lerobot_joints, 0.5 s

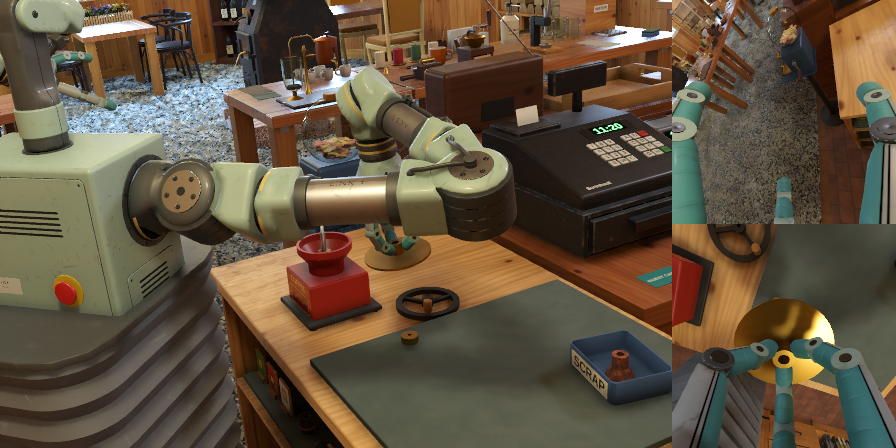R joints -36 90 57 139 -128 130 -36, 283 -409 1091, 9 -8 -99, -78 -63 -2, 15, tips 0 -15 146, 13 8 146, -14 8 146. L joints 96 68 -44 144 -130 104 -73, 420 237 1302, 82 -29 -50, -39 -91 -11, 142, tips 0 82 147, 71 -41 147, -71 -41 147. Torso joints 418. Base. Camera -832 -774 1590, 86 36 -36, 35 -93 -10
{"right_j1.pos": -36.4, "right_j2.pos": 90.4, "right_j3.pos": 57.4, "right_j4.pos": 139.4, "right_j5.pos": -128.0, "right_j6.pos": 130.5, "right_j7.pos": -36.0, "right_grip.pos": 11, "right_thumb_x.pos": 0.0, "right_thumb_y.pos": -15.4, "right_thumb_z.pos": 146.0, "right_index_x.pos": 13.4, "right_index_y.pos": 7.8, "right_index_z.pos": 146.0, "right_middle_x.pos": -13.9, "right_middle_y.pos": 8.1, "right_middle_z.pos": 146.1, "left_j1.pos": 96.2, "left_j2.pos": 67.5, "left_j3.pos": -43.9, "left_j4.pos": 143.7, "left_j5.pos": -130.3, "left_j6.pos": 104.3, "left_j7.pos": -72.7, "left_grip.pos": 100, "left_thumb_x.pos": 0.0, "left_thumb_y.pos": 82.0, "left_thumb_z.pos": 146.6, "left_index_x.pos": 71.1, "left_index_y.pos": -41.1, "left_index_z.pos": 146.5, "left_middle_x.pos": -71.1, "left_middle_y.pos": -41.0, "left_middle_z.pos": 146.5, "t1.pos": 417.6, "forward.pos": 0.0, "left.pos": 0.0, "turn_left.pos": 0.0}

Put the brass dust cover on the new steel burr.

{"right_j1.pos": -49.1, "right_j2.pos": 117.3, "right_j3.pos": 63.3, "right_j4.pos": 132.5, "right_j5.pos": -109.3, "right_j6.pos": 101.9, "right_j7.pos": -4.6, "right_grip.pos": 1, "right_thumb_x.pos": 0.0, "right_thumb_y.pos": -3.4, "right_thumb_z.pos": 139.8, "right_index_x.pos": -2.3, "right_index_y.pos": 0.3, "right_index_z.pos": 137.0, "right_middle_x.pos": 1.9, "right_middle_y.pos": -0.7, "right_middle_z.pos": 136.6, "left_j1.pos": 96.2, "left_j2.pos": 67.6, "left_j3.pos": -43.8, "left_j4.pos": 143.7, "left_j5.pos": -130.2, "left_j6.pos": 104.3, "left_j7.pos": -72.7, "left_grip.pos": 100, "left_thumb_x.pos": 0.0, "left_thumb_y.pos": 82.0, "left_thumb_z.pos": 146.6, "left_index_x.pos": 71.1, "left_index_y.pos": -41.1, "left_index_z.pos": 146.5, "left_middle_x.pos": -71.1, "left_middle_y.pos": -41.0, "left_middle_z.pos": 146.5, "t1.pos": 417.3, "forward.pos": -0.2, "left.pos": -0.1, "turn_left.pos": 0.0}
